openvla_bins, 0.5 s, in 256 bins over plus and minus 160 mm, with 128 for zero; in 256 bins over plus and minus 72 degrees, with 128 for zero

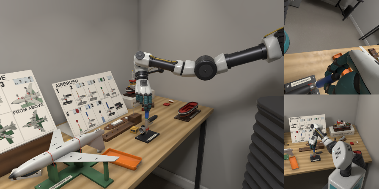R 22 64 1010, 0 95 31, 13 31 -94, 8, tips 15 34 124, 24 59 125, 6 56 125, -10 43 56, -22 42 51. Base. Camera 538, 0 -95 -31

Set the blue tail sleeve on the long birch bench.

128 103 120 128 145 134 0 128 128 128 128 128 128 128 128 128 128 128 128 128 128 128 128 128 128
